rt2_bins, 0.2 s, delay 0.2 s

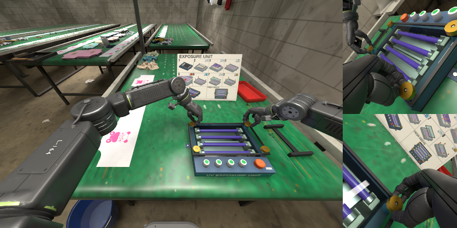R 516 -375 72, 0 0 -100, 99 16 0, 16, tips 7 24 104, 22 54 105, 5 53 104, -8 35 48, -18 35 43. L 520 -108 73, 0 -1 -100, 28 96 -1, 0, tips 3 -45 97, 20 -52 106, 4 -48 105, -9 -36 47, -18 -35 42. Base. Head 0 42. Camera 138 -5 475, 74 0 -67, 0 -100 0

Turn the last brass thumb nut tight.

0 128 128 128 127 128 121 251 128 128 128 128 128 128 128 128 128 128 128 128 128 128 128 128 128 128 128 128 128 255 128 128 128 128 128 128 128 128 128 128 128 128 128 128 128 128 128 128 128 128
